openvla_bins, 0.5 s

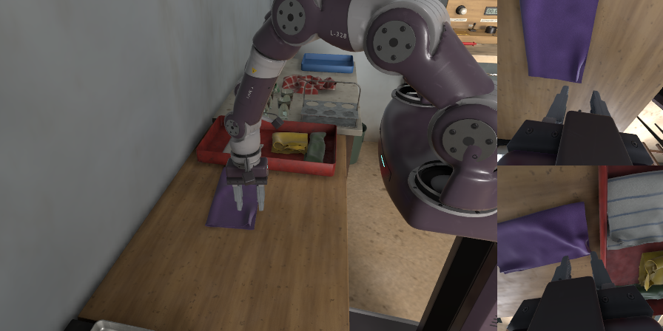R 6 -22 1071, 4 84 54, 17 -54 83, 39. L 5 96 876, 8 86 50, 99 -1 -14, 44. Base. Camera 1419, -2 -84 -55

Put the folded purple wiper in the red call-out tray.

122 130 133 127 128 131 106 130 121 114 130 126 128 140 128 128 128
